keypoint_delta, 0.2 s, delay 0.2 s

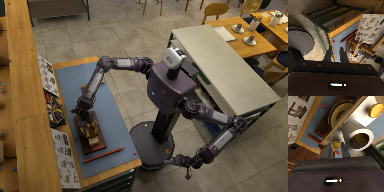R -208 1288 679, 19 98 -6, 33 0 94, 31. L 322 1281 456, -70 69 19, -72 -68 -14, 23. Base. Camera 1490, 11 79 61, 99 -13 0

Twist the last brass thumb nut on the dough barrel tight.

R509501513469500504494500448 L500500501 B500500500
